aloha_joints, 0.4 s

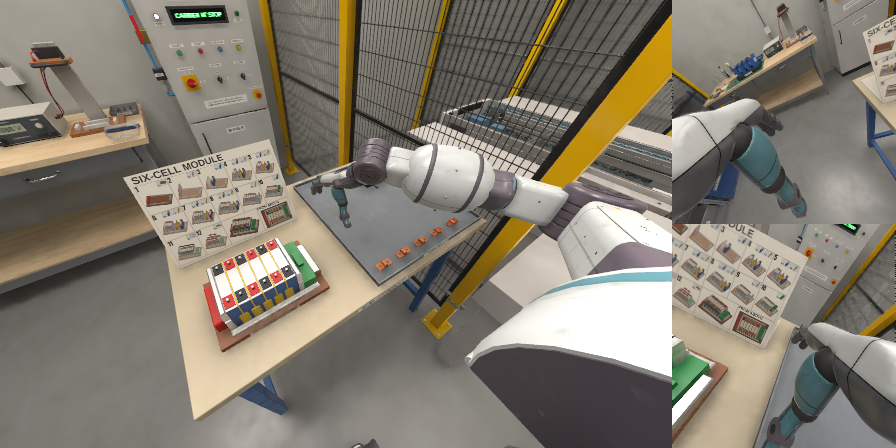R joints 62 65 -49 118 52 -63 47, 663 -277 119, -1 15 -99, 100 9 1, 119, tips 21 -38 135, 30 154 136, 5 154 137. L joints 61 120 -41 135 77 -53 57, 456 519 330, 1 0 -100, -94 -34 -1, 119, tips 21 13 152, 30 -130 154, 6 -130 154. Torso joints 506. Base. Head -28 46. Camera 169 -38 617, 61 -33 -72, -47 -88 0
[1.061, 2.088, -0.719, 2.356, 1.352, -0.920, 0.993, 1.00, 0.021, 0.013, 0.152, 0.030, -0.130, 0.154, 0.006, -0.130, 0.154, 1.082, 1.133, -0.856, 2.068, 0.911, -1.093, 0.828, 1.00, 0.021, -0.038, 0.135, 0.030, 0.154, 0.136, 0.005, 0.154, 0.137, 0.506, 0.000, 0.000, 0.000, -0.488, 0.802]

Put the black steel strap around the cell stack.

[1.061, 2.088, -0.719, 2.356, 1.352, -0.921, 0.994, 1.00, 0.021, 0.013, 0.152, 0.030, -0.130, 0.154, 0.006, -0.130, 0.154, 1.104, 1.144, -0.838, 1.888, 1.011, -1.027, 0.631, 1.00, 0.021, -0.038, 0.134, 0.029, 0.154, 0.136, 0.006, 0.155, 0.136, 0.506, 0.000, 0.000, 0.000, -0.488, 0.802]
